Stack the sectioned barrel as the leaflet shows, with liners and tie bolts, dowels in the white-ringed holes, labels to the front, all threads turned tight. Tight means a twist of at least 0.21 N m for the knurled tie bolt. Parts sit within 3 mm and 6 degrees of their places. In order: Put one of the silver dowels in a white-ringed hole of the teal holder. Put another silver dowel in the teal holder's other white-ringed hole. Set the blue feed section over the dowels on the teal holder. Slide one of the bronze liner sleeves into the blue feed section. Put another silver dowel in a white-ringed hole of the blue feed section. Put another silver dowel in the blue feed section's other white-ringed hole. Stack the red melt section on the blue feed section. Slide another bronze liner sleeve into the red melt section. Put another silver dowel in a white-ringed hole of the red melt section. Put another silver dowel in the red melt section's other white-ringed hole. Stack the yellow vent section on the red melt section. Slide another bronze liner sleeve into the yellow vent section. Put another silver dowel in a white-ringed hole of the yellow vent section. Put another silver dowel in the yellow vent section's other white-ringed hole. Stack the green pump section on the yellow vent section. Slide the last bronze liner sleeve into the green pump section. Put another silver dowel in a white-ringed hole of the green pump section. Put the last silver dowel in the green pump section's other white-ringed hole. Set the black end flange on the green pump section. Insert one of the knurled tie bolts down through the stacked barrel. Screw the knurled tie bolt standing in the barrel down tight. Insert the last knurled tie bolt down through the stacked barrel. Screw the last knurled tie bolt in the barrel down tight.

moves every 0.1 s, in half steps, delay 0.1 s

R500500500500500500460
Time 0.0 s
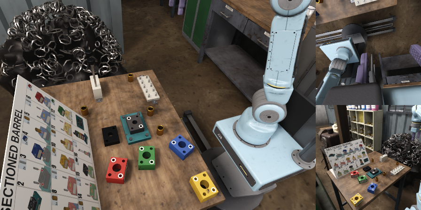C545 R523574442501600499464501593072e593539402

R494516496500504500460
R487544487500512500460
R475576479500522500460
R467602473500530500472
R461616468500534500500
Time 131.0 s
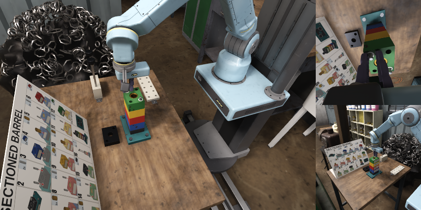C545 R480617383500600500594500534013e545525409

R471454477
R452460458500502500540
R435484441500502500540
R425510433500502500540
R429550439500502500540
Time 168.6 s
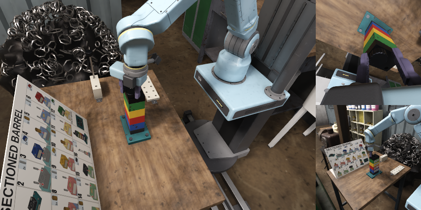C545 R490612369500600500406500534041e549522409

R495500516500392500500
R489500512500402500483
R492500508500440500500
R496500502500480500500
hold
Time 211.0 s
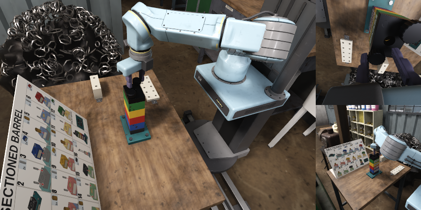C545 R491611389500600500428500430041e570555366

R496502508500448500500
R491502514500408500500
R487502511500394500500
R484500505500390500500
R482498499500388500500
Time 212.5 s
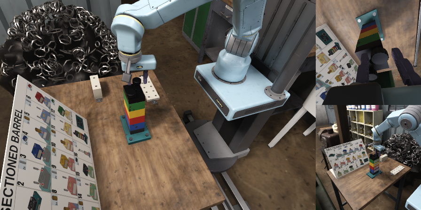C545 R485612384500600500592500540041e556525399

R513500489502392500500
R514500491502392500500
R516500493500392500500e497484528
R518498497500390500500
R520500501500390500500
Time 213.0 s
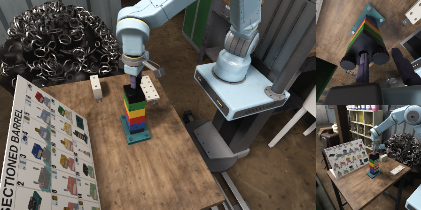C545 R488612381500600500522500597041e555521406

R518500505500392500500
R516500507500390500500
R514500511500392500500
R509500514500392502500
R503500518500392502500
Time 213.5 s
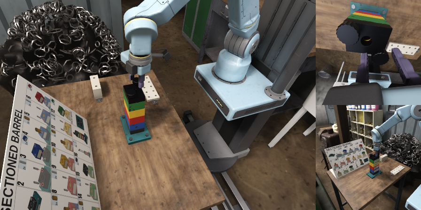C545 R493612383500600500420501560041e552516418

R497500516502400500482
R496500510502440500500
R498500504500480500500
hold
hold
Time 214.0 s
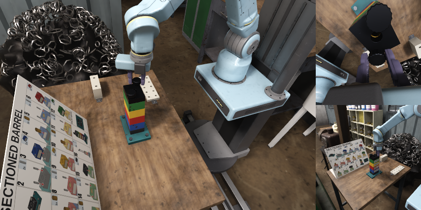C545 R493612385500600500400500506029e550516422

hold
R498500502500512500490
R496500496500552500500
R494500492500594500500e513506469
R492500492500610500500e516508463
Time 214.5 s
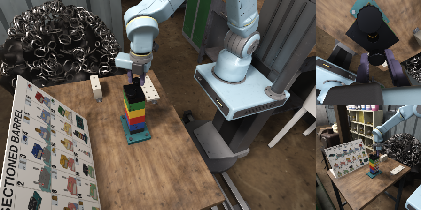C545 R492612385500600500405500531029e550516421

R490500494500614500500e514510465
R490500496500612500500e512510464
R490500496500612500500
R490500500500612500500
R490500500498614500500
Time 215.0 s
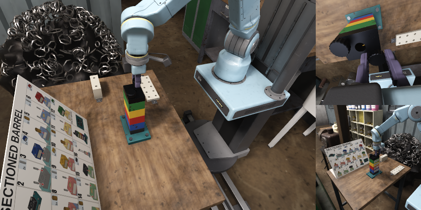C545 R489612383500600500489500599029e554519410

R490500504498614498500
R492500504498612498500
R494500506498612500500
R496500506498612500500e516520459
R498500508498612500500
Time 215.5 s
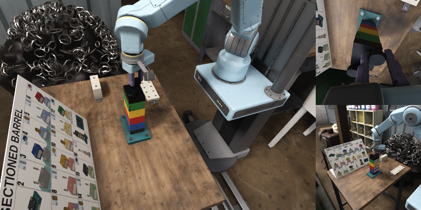C545 R486612385500600500581500559029e557523400

R500500508498612500500
R502500508498614500500
R504502506498612500500
R506502506498612500500
R508502504498610500500
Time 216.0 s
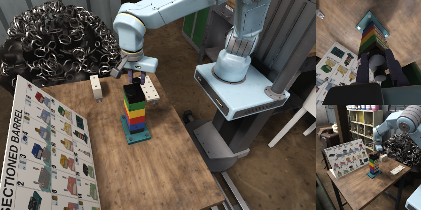C545 R486612388500600500591500459029e561529390

R510502502500612500500
R510502500500612500500
R510502498500614500500e522550445
R510502496500612502500e523556443
R510502494500612502500
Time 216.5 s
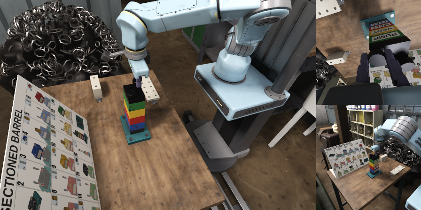C545 R489612390501600500520500402029e565538380

R510502492500610502500
R510502490500614502500
R508502490502602502500
R504502492502562502500
hold
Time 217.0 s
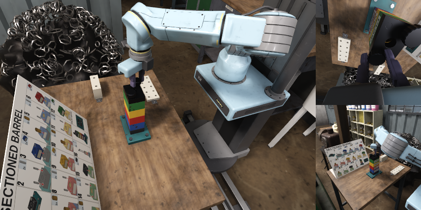C545 R492612389500600500431500427029e569553368

R498502498500504500500
hold
R500500500
hold
hold
hold
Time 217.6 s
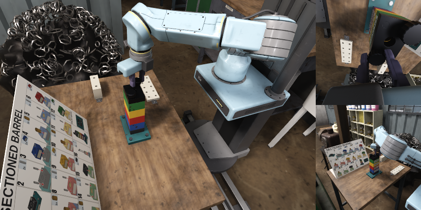C545 R492612389500600500428500430029e570555367

R500500500500500500512
hold
hold
hold
R498500500500494500500
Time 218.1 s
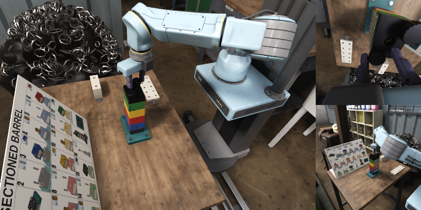C545 R492612389500600500428500430041e570555367

R496502506500456500500
R491502514500412500500
R485500513500390500500
R484498507500384500500
R482500499500386500500
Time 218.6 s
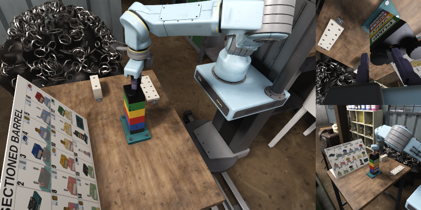C545 R489612391500600500498500400041e567542376

R480500497500388500500
R482498493500388500500
R484498489500388500500
R487498483500384500500
R491500484500386500500
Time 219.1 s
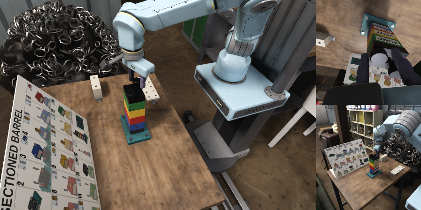C545 R485612388500600501587500451041e560531389

R495498482500386500500
R499498480500386500500
R505500480500386500500
R509500482500386500500
R511500486500388500500
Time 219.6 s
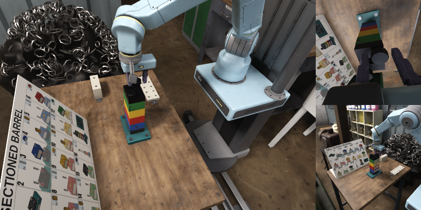C545 R485612383500600500583500555041e556524400

R513500487500388500500e493484528
R516500491500388500500
R518500495502388500500
R518500501502388500500
R520500503500386500500
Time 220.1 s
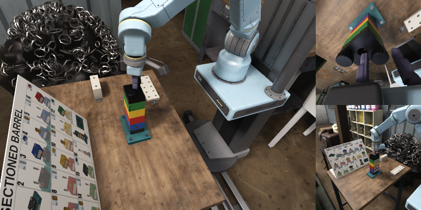C545 R489612381500600500501500600041e554520407

R518498507500386500500
R516498511500384500500
R513500513500386500500
R509500514500390502500
R501500516502390502500
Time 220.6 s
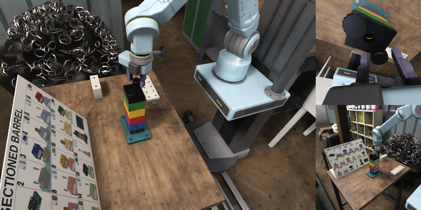C545 R493612384500600500412501548041e552516418

R493500518502394500484
R493500512500430500500
R498500506500470500500
R498500502500496500492
hold
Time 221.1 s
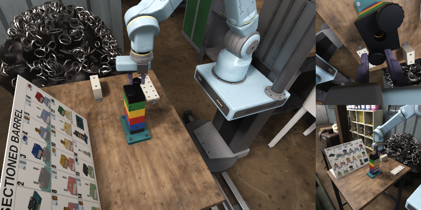C545 R493612386500600500401500485028e549515424

hold
R498500500500504500500
R498500496500540500500e509502484
R496500492500584500500
R494500490498606500500
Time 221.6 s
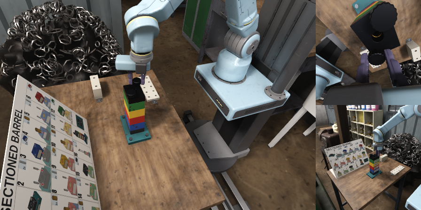C545 R493612386500600500400500505028e550516423

R492500490498612500500
R490500492500612500500
R490500492500612500500
R488500495500614500500e514512461
R488500497500614498500e512514458
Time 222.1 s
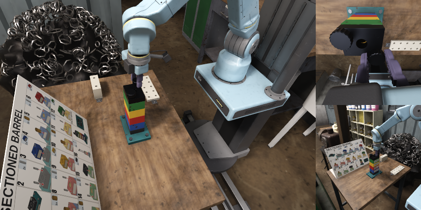C545 R490612383500600500455500589028e553517415

R488500499500612498500
R490500502498612500500
R490500504498612500500
R492500506498612500500
R494500508498610500500
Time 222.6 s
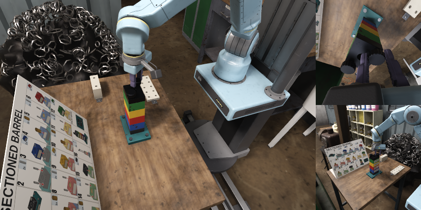C545 R486612384500600500565500576028e556522403

R496502508498610500500
R498502508498610500500e516522459
R500502510498612500500e518526455
R504502508498612500500
R506502508500612500500
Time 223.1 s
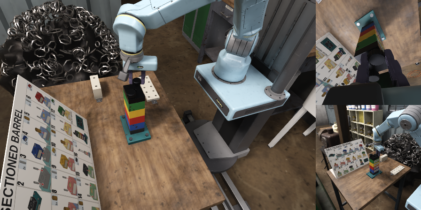C545 R485612387500600500599500483028e560528392

R508502506500612500500
R510502504500612500500
R510502502500612500500
R512502501500610500500
R510502498500594500500
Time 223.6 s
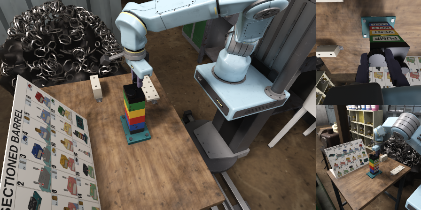C545 R488612390501600500534500406028e565537381

R508502496500574502500
R506502496500562502500
R506502494500560500500
R504502494500542500500
R502502496500520500500
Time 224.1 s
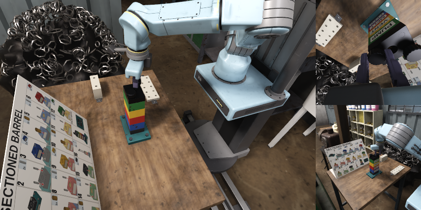C545 R490612390500600501481501402029e568544374

hold
hold
R500500500500500500500
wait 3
R500500498500500500510
R500500498500500500509
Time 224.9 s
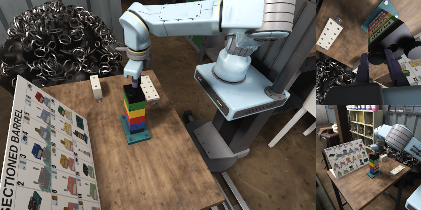C545 R490612390500600501477501403029e568545373

hold
hold
R500496500
R502478500
R510460506498496500500
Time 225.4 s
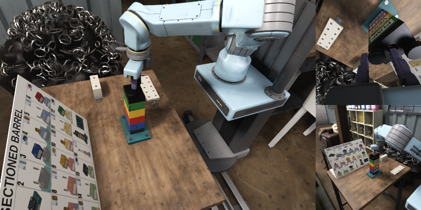C545 R490612390500600501477501403038e568545373

R533448523498480500500
R558444541500462500512
R580440554502450500500
R587442560502446500500
R589446562500446498500
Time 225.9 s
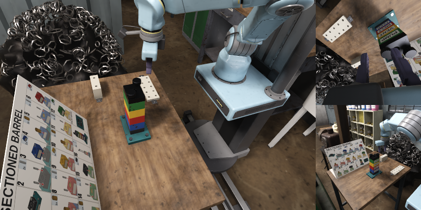C545 R501598398499600500502500400044e580529384

R587450562500448498500e584428592
R570466549502458498500e569452571
R549484532502470498500e546472548
R525496517502484498500
hold
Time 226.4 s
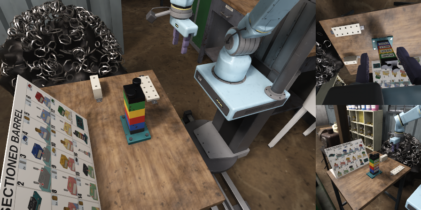C545 R521587411500600500543500410050e599512405

R500500500500500500500
hold
hold
hold
hold
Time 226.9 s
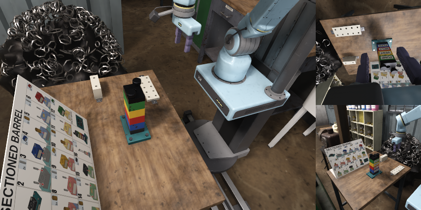C545 R523587412500600500545500411050e600512406

hold
hold
hold
hold
hold
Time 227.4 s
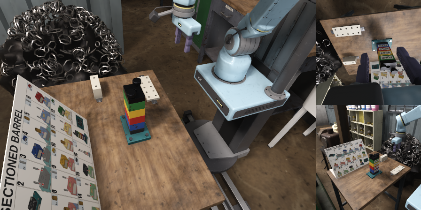C545 R523587412500600500545500411050e600512405

hold
hold
hold
hold
hold
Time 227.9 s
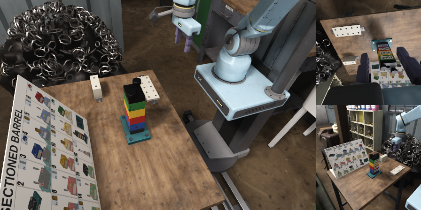C545 R523587412500600500545500411050e600512405

done
